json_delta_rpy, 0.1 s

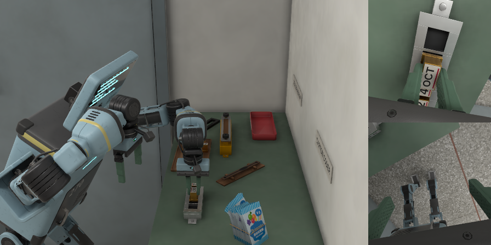R 398 -165 246, 0 0 -100, 0 -100 0, 110. L 537 37 71, 0 0 -100, -97 -24 0, 21. Base. Camera 999 -1322 960, -31 86 -40, 94 33 -3

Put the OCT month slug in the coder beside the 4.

{"left": {"position": {"x": 0.1, "y": 0.0, "z": -2.1}, "grip": 0.00}}
